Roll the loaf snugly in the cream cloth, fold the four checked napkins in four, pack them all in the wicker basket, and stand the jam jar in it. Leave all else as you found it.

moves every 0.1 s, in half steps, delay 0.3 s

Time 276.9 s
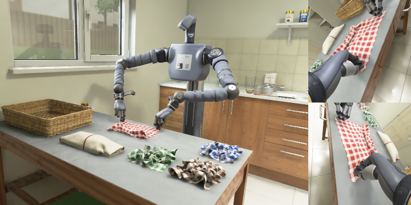C512 R453615623500600499527499404000t516539626i524548625m506546625r491540566l479539560e438528715 L517616590500600500596500530000t514443620i523447624m505441623r490457556l478458551e620556590

Rr500500497l501501497
Rt504535479r500500497
R500498500m498486490r500500497l500500498 L500498500
R500492500500502500500r500500497l500500498 L500492500500498500500
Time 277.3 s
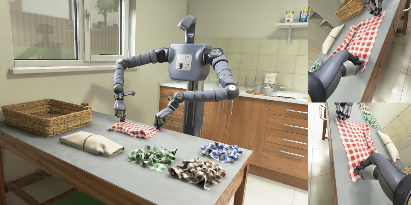C512 R453616623500600499527499404000t516545624i525548625m506543624r490540563l479539557e438528714 L517616590500600500596500530000t514443620i523447624m505441623r490457556l478458551e620556590

R500486500l500500498 L500484500
R500480500502504500500r500501497l500501498 L500478500500496500500
R500478500502506500500t504529482i493485492m499490492r500500499l500500499 L500476498500494500500t505480488i497511495m500510496
R498480500502510500500t501507495i498499499m501509501r500500502l500500502 L498478498500490500500t502503499i500497500m501498500r499500503l501501503
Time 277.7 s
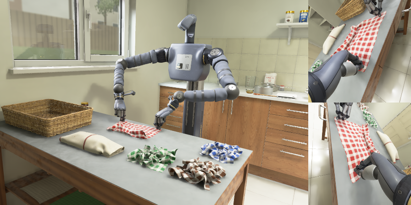C512 R453614623500600499526499403000t516547623i525548625m505542623r490540559l479540554e438528715 L517615590500600500595500530000t514443620i523447624m505441623r490457556l478458551e620556590

R498486500500516500500t499477502i500522501m501530504r500499506l500499504 L496484496500484500500t500532504i502484502m501482502r500503505l501503505
R498492500500522500500t500466504i499531501m502543507 L494492496500480500500t501542504i502473502m501478503r500503509l501502507
R498496500500524500500i500524500m501536505 L494496494500478500500t501536504i501477502m500481502
R496494500500524500500t499478500i498516499m500516500r500500502l500500502 L492496494500476500500t500522500i500486500l500500503
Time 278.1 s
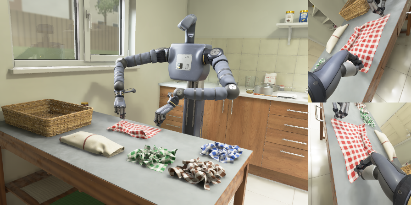C512 R453610623500600500520500402000t516550621i525551626m505542619r491540559l479540554e438526716 L517610589500600500593500536000t514445620i523444624m505439623r490457558l478459553e620555590

R496494500500526500500r500500502 L492494494500476500500m500497500l500500502
R496496500500526500500 L492494494498476500500t500504500i499498499
R496496500500526500500i500501500r499501501l501500502 L494496494498476498500
R496494500500526500500 L494496494500476498500
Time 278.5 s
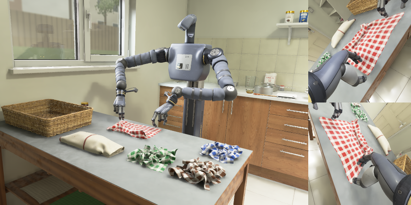C512 R452609623500600500505500400047t516517625i525579626m507581625r491540564l478539557e438527718 L515609588500600500587500550051t515484624i525419626m506418626r490460565l479461558e618558592

R496494500500526500500r500500501 L494496494500476500500
R496494500500524500500 L492496494500476500500
R498496500500524500500e502506496 L492494492500476500500
R498496498500524500500 L492494492500476500500
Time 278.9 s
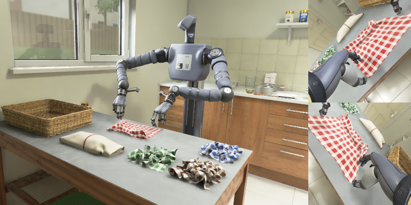C512 R451608623500600500483500401056t515511624i524582626m507582626r490540566l479539560e439530720 L514608587500600500575500566056t515488624i524417625m506417626r490460566l479461560e614561594

R496496498500522500500 L494496494500480500500e480502502
R498496500500518500500 L496496496500484500500
R500498502500512500500 L498496496498490500500
hold
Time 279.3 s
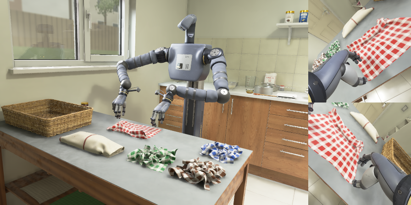C512 R450607622500600500467500405056t515511624i524582626m507582626r490540566l479539560e439531719 L512607585500600500564500577056t515488624i524417625m506417626r490460566l479461560e609563596

L500500502500498500500
hold
L500500500
R500502498 L500502500
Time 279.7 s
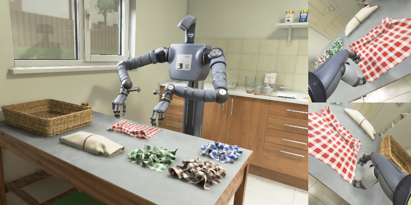C512 R450607623500600499459500409056t515511624i524582626m507582626r490540566l479539560e439533719 L511606585500600500557501582056t515488624i524417625m506417626r490460566l479461560e607563596

R502506496502496500500 L500508498500498498500
R504512496502490500500 L500514498500494498500
R504518494502484500500 L500520498502490500500
R504522492502482500500 L502524498502488500500
R506522492502482500500 L502524498502488498500
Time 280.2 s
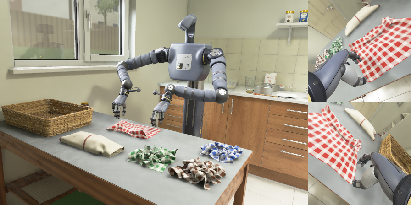C512 R450607622500600500459500409056t515511624i524582626m507582626r490540566l479539560e440533719 L511606585500600500556500583056t515488624i524417625m506417626r490460566l479461560e606564596

R506522492500484500500 L500522500500488498500
R504520494500488498500 L500520500500490500500
R502516498500492500500 L500518500
R500512500500496500500 L500512498500498500500
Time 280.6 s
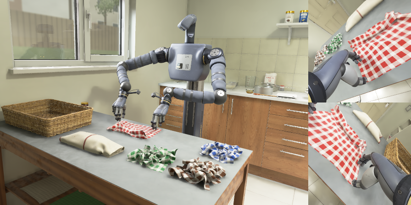C512 R451611621500600502471502404056t515511624i524582626m507582626r490540566l479539560e440533716 L512612584501600501549498587056t515488624i524417625m506417626r490460566l479461560e605566599

R502510500 L500510500
R500508500 Lm501500500
R500508500m500501500 L502510502
hold
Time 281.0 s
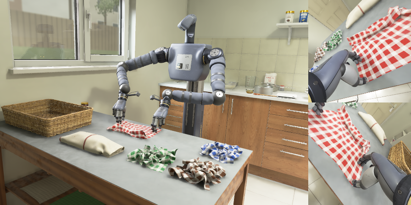C512 R452615620500600502478502402056t515511624i524582626m507582626r490540566l479539560e440534715 L511615584501600501545498589056t515488624i524417625m506418626r490460566l479461560e604567600

hold
Rt500504500i500497500m500497500 Lt500496500i500504500m500503500
Rt500506500i500495500m500496500 Lt500495500i500505500m500505500
Rm500496500 L500508502t500495500
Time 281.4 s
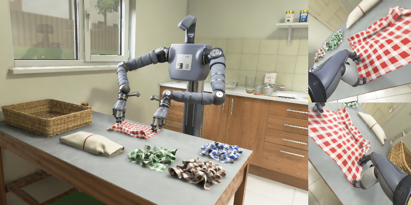C512 R452615620500600501478501402055t515511624i524582625m506581625r490540566l479539560e440535715 L512615584500600500545499589056t515488624i524417625m506418625r490460566l479461560e604567601

Rt500504500i500495500m500495500 Lt500496500i499505500
Rt500504500i500495500 Lt500496500i499505500m500505500
Rm500496500 Lt500496500
Rt500503500m500496500 Li500505500m500505500
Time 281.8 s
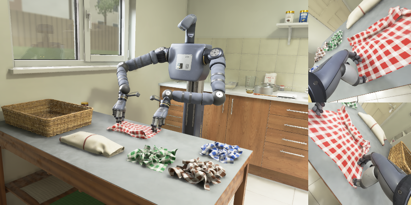C512 R452615619500600501478501402048t515516624i524580625m506578625r490540566l479539560e440535715 L511615583500600500545500589049t515484624i524419625m506420625r490460566l479461560e604567601

Rt500503500i500499500m500496500 Lt500497500m500505500
Rt500503500m500496500 Lt500497500i500505500
Rt500503500m500496500 Lt500497500i500505500m500505500
Rt500503500m500496500 Lt500496500i500505500m501500500
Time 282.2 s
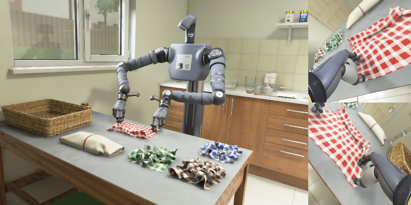C512 R452615619500600501478501402041t515520624i524580626m506573625r490540566l479539560e440535715 L511615583500600500545500589044t515480624i524420626m506422625r490460566l479461560e604567601

Rt500503500i500499500m500496500 Li500506500m500499500
Rt500503500m500496500 Lt500496500
Rt500504500i500499500m500496500 Lt500496500i499501500
Ri501500500m500496500
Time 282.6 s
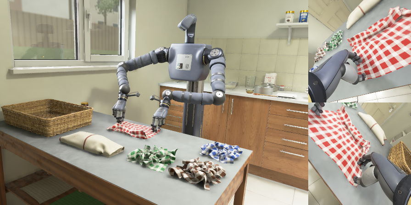C512 R452615619500600501478501402036t515523624i524581626m506568625r490540566l479539560e440535715 L511615584500600500545500589039t515476624i524422626m506423625r490460566l479461560e604567601

Rt500504500m500496500 Lt500496500
Rt500505500m500496500 Li500501500
Rm500496500 Lt500496500
Rt499506500m500495500
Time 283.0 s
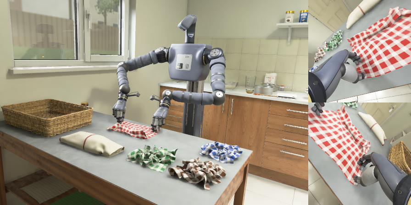C512 R452615620500600501478501402032t515525625i524582625m506563625r490540566l479539560e440535715 L511615584500600500545500589036t515472624i524420626m506422625r490460566l479461560e604567601

Rt500506499m500495500 Lt500497500
Rt500502499m500495500 Lt500496500i500501500
Ri499500500m500495500
Rm500495500 Lt500496500
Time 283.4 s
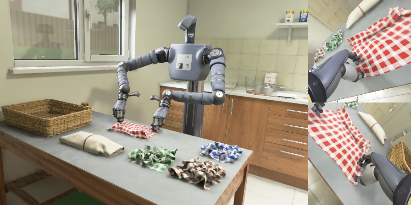C512 R452615620500600501478502402028t515526625i524582625m506558625r490540566l479539560e440534715 L511615584500600500545500589033t515469625i524420626m506422625r490460566l479461560e604567601

Rm500495500 Lt500496500
Rt500499500m500495500 Lt500495500
Rm500495500 Lt500494499
Rt501512497i500493500m499494497r500500499l500500499 Lt500493497i500503499m500503499
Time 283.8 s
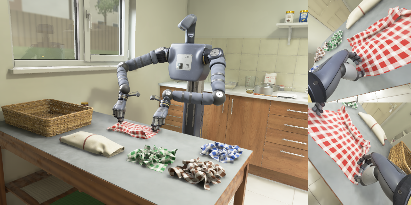C512 R452615620500600501478501402024t515528624i524581625m506552625r490540566l479539560e440535715 L511615584500600500545499589031t515466625i524420626m506422625r490460566l479461560e604567601

Rt503527491i499485498m499489492r500500497l500500497 Lt502479491i499512498m500511497r500499498l500500498
Rt504537483i499478496m498484488 Lt504469484i498519497m500517495r500500497
Rt503527486m500488492r500500497l501500497 Lt504471483i498521496m500517495r500500497l501500497
Rt501514493i499487497m499493497r500500497 Lt502483490r500500497
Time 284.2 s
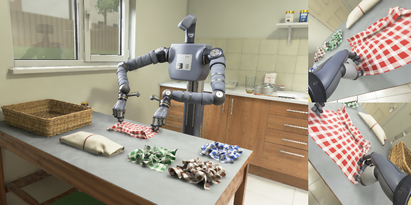C512 R452615619500600501478501402015t516533623i523580626m506547624r490540566l479539559e440535714 L511615584500600501545499589024t515460623i524420625m506423625r490460566l479461560e604567601

Rt500505499i499491498m499496500r500500497l501501498 Lt501492497i499513497m500506499r500500497l501499498
Rt500506498i499489497m499496499r500500497l500500498 Lt501492496r500500497l501500498
Rt496481511i501501502m502512508r500500505l500500504 Lt497522512i501496501m500497505r500500505l500501504
Rt496482511i501500502 Lt497520511m500497504
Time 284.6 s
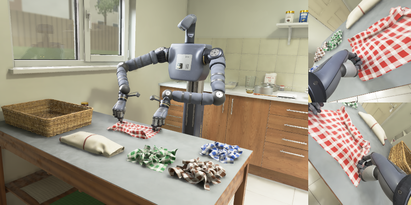C512 R452616619500600501478501402000t519559612i523566623m505535616r490540562l479539556e440535715 L511616584500600501545499589000t518436612i523431624m506439620r490460562l479461557e604567601

Rt496484509i500499501l500500504 Lt497518510m500499503
Rt497494504i500497501 Lt498504503m500503501
Rt497499502i500496500
R498502500500500500500t497500501i500495500 L500502500500500500500m500505500
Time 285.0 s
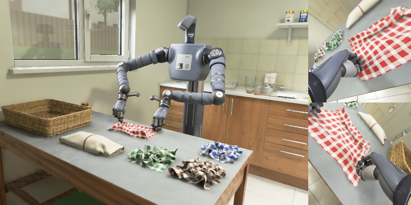C512 R452615620500600501478501402000t518547622i524565625m506542623r491540566l479539559e440535715 L511615584500600501545499589003t516452623i523429625m506438625r490460566l479461559e604567601

R500502500t497500501i500494500 L500502500t500491497i500503500m500504498l500500499
Ri500494500 Lt502477490i499511498m500509495r500500497l500500498
Ri500492499 Lt505465481i498518496m499514492l501500497
Ri500491499 Lt504467480i498517495m499516492r500500497
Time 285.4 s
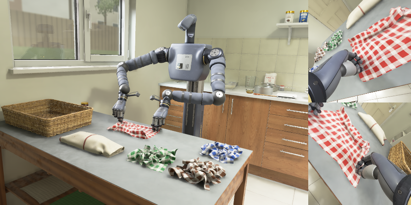C512 R451615619500600500478501402000t518548624i524563626m506544624r491540566l479539559e440535715 L511615584500600500545500589004t515453625i524427625m506441625r490460566l479461560e604567601

Ri500491499 Lt503475484r500500497l501499497
Ri499491499 Lt503478485r500500497
Ri499490498 Lm500505498r500500497l500500498
Rt498506498i498491497m500499500 Lr500500497l500500498
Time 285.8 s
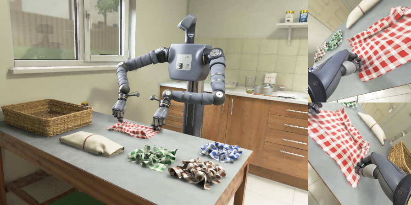C512 R451615619500600500478500402000t518548624i525558627m506545624r491540566l479539559e440535715 L511616584500600501545499589000t517437619i524433624m506452619r490460563l479461557e604567601

Rt500521491i495485494m499493496r500500498l500500498 Lm499505498l500500498
Rt502534481i493479490m498487491r500500497 Li497515495r500499497l500499498
Rt503537478i493476489m498486490l501500497 Ll500499498
Rr500500497 Lt503480486
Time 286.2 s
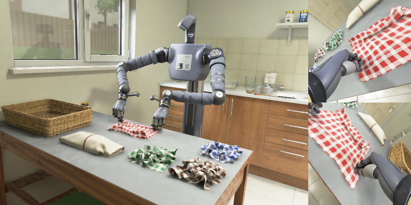C512 R451615619500600500478500402000t518548625i526555627m506544624r491540566l479539559e440535715 L511616584500600501545499589000t518437619i524433624m506452619r491460559l479461554e604567601

Rt505531481m499491494r500500497l501500498 Lr499499499l500499499
Rr500500497l500500498 Lt504481487l500499499
Rt505530481r500500497l500500498 Lr499498499
Rr499500497l500500498
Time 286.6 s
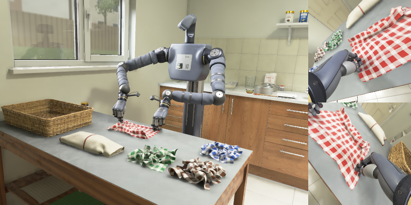C512 R452615619500600501478501402000t515555622i524553626m505539620r491540563l479539556e440535715 L511616584500600501545499589000t516436618i524433624m505454619r491459557l479460552e604567601

Rl500501498
Rr500501498l500501498
hold
Rr500501499l500501499
Rr499501499l500501499
